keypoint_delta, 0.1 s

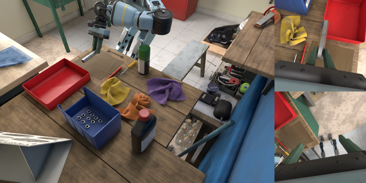R -451 457 1064, 0 100 0, -60 0 80, 110. L -229 602 827, -24 85 -47, -80 10 59, 21. Base. Camera 750, -1 75 66, 100 1 0

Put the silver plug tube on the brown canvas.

R500500500 L486515522516497488482501512 B500500500
